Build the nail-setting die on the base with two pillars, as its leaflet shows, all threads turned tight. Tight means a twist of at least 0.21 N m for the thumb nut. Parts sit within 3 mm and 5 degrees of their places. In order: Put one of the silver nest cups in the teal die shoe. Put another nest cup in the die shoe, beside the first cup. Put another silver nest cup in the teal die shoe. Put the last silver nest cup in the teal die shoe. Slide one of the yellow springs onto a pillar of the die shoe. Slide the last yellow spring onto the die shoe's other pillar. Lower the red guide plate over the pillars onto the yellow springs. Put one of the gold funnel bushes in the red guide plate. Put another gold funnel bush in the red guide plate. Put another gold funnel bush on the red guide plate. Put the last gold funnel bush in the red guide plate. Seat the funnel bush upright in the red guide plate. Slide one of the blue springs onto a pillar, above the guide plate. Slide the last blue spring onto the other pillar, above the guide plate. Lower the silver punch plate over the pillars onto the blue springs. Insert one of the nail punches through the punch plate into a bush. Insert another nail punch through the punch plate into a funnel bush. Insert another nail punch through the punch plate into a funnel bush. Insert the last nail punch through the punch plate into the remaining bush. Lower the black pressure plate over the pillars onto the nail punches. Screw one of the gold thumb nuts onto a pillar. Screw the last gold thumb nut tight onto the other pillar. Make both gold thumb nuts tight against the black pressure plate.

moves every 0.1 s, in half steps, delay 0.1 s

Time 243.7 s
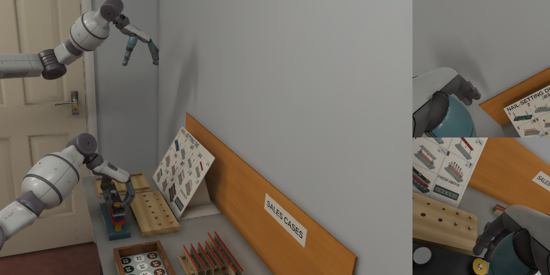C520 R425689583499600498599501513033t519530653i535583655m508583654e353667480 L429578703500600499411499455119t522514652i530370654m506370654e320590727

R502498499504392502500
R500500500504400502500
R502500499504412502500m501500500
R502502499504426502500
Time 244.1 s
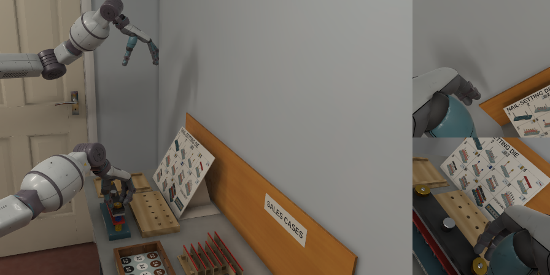C520 R425689583500600498564502577034t520530653i534585655m508585654e359647462 L429578703500600499411499455119t522514652i530370654m506370654e320590727

R502502499504450502500t501503500i500496500m500497500
R500504500504476502500t501504500i500495500m500495500
R500502500501492502500i500495500
Rt500499501i500495500m500495500
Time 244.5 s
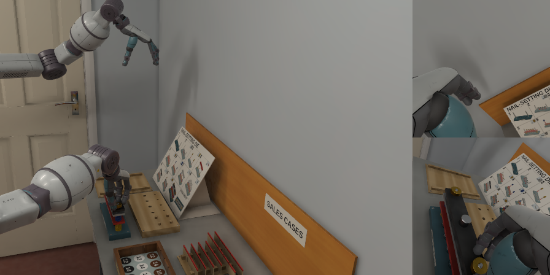C520 R425690583499600500532501595029t521533653i534582655m509582654e364640460 L429578703500600499411499455119t522514652i530370654m506370654e320590727

R500500500t500498500i500495500m500495500
Rt500498500i500495500m500495500
Ri500494500m500501500
Rt501508499i499497499m500497499
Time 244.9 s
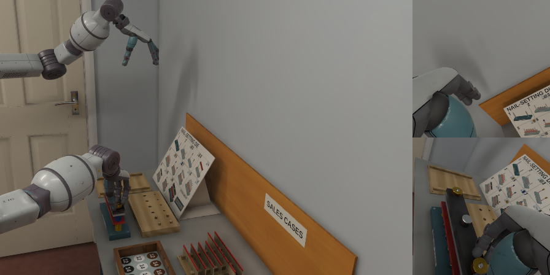C520 R425690583499600499531501595025t521532653i534577655m509578655e364640460 L429578703500600499411499455119t522514652i530370654m506370654e320590727

R500500497500510500500t502521495i498492496m499492496
R500500497500526500500t503531490i497486494m499486494
R500500500500550500500t503524493i498488496m499488495
R500498500500572500500
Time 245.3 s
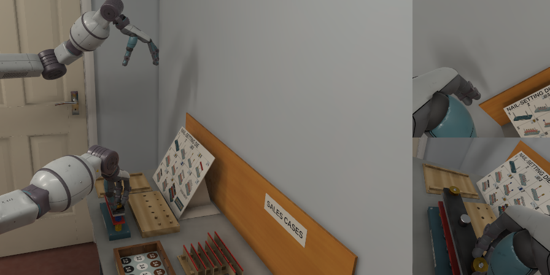C520 R425690583499600499538501592020t521536652i534575654m509577654e363641460 L429578703500600499411499455119t522514652i530370654m506370654e320590727

R503498500499586498500t505523493i497488496m499487495
R503500500499590498500t505521494i497489496m500488495
R503500500499592498500t506525492i497488495m499486494
R502500499499592498500t509528491i497486495m499485493
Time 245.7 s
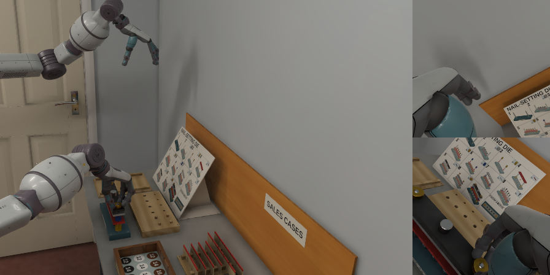C520 R425690583498600500580502560019t517536652i534574654m509577654e357651464 L429577703500600499411499455119t522514652i530370654m506370654e320590727

R502500499499592498500t512529490i497485494m499484493
R500500503497592500500t513529490i497484494m500487494
R498502504497582500500t514530490i497483494m500490496
R498502504497566500500
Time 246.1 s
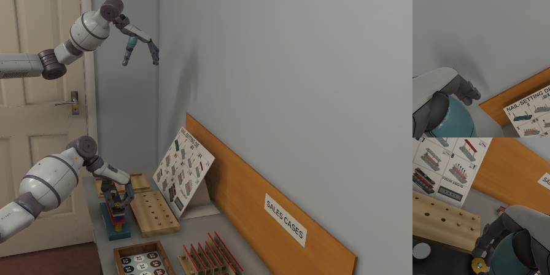C520 R425690583499600501600501501016t514538651i535575654m508573653e353668481 L429577703500600499411499455119t522514652i530370654m506370654e320590727

R497508507496542501500t510525492i497486495
R497512507496520501500t508523492i497488496m499487495
hold
hold
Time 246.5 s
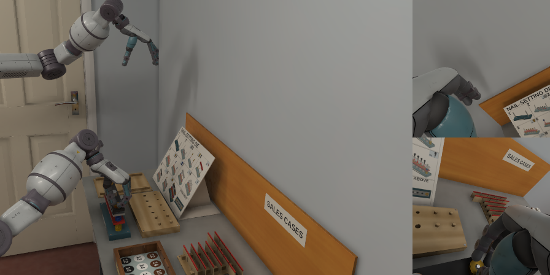C520 R425689582500600500595500468004t514546650i534569653m508572653e353675494 L429578703500600499411499455119t522514652i530370654m506370654e320590727

hold
Rt510522492m500488494
Rt509514496i499496498m500494496
Rt507496501i500508500m501506499
Rt507485503i501513501m501514501
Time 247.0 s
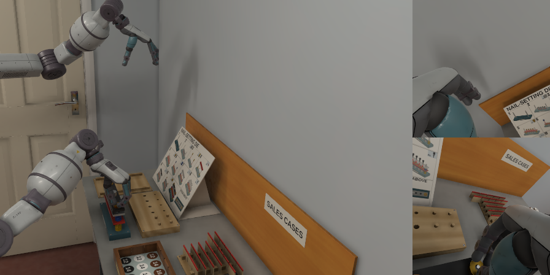C520 R426689582501600499595499468004t514546650i533568653m508571653e353675495 L429578703500600499411499455119t522514652i530370654m506370654e320590727

Rt507482503i501516502m501515501
Rt507480504i500516503m500510502
Rt508479504i500507501m500503501
Rt508478504i500501500
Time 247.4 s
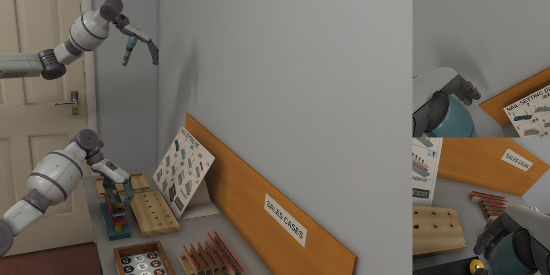C520 R426688582500600499595500468024t517541650i534585655m509586654e353675495 L429577703500600499411499455119t522514652i530370654m506370654e320590727

Rm500499500
Rt499502500i500499500
R500500500t497508499
Rt497508499
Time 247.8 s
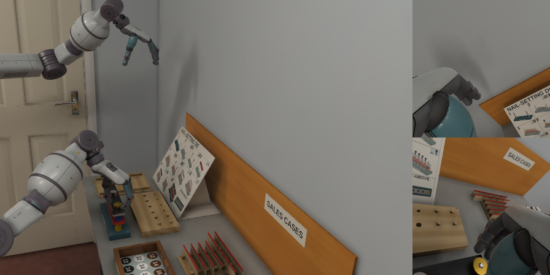C520 R425690583500600499595500469045t525521654i534586655m509586655e353675495 L429577704500600499411500455119t522514652i530370654m506370654e320589727

R500500500
R500488500t499502500
R500478503500498500500
R497472510500488500500
